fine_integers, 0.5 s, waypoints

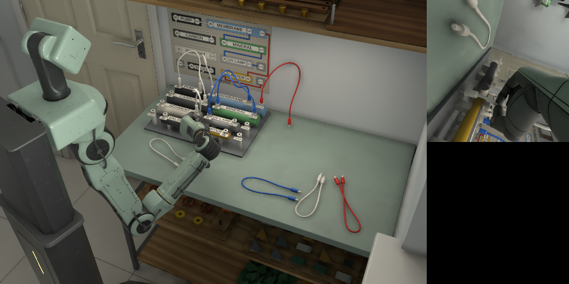R 623 104 101, 89 33 -31, -31 94 10, 0, tips 22 45 128, 25 63 130, 8 52 85, -13 48 76. Base. Camera -414 -946 1249, 55 52 -65, 66 -75 -4
62326,10383,10068,-2363,18786,3092,0,2214,4530,12834,2520,6290,13019,816,5223,8546,-1336,4834,7615,0,0,0

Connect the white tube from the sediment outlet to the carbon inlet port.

62334,10611,9861,-2376,18784,3124,55,2579,6905,11301,3042,4070,11494,822,5233,7754,-1335,4939,7029,0,0,3
